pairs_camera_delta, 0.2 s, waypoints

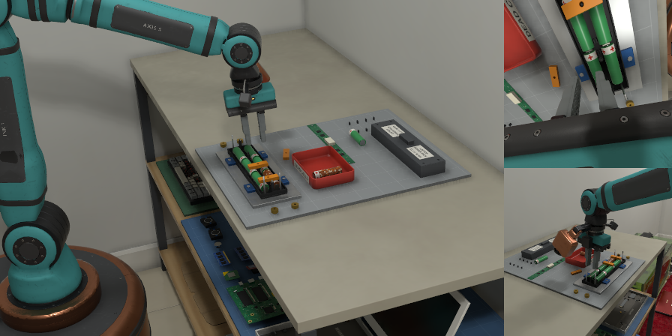R 8 -70 1929, 13 87 47, -98 20 -9, 23. Camera 898, -7 -88 -46

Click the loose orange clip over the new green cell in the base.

position x=+62 y=+6 z=+23 rotation rx=+0.2 ry=+9.0 rz=+8.7
